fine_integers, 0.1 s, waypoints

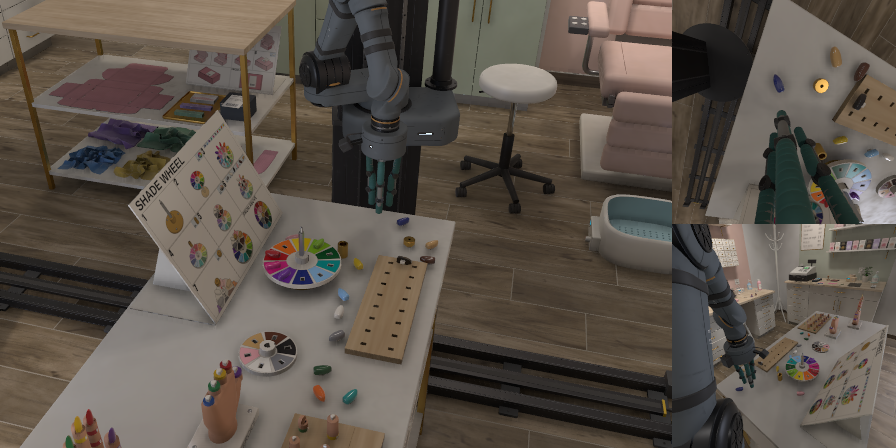R 361 -17 79, 0 -1 -100, 63 78 0, 32. Base. Camera 1769 -139 985, -82 1 -57, 1 100 1
36104,-1750,7864,10470,29544,-105,3204,0,0,0

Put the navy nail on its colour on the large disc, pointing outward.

34599,3212,6161,8815,30182,17,3205,-7,16,1
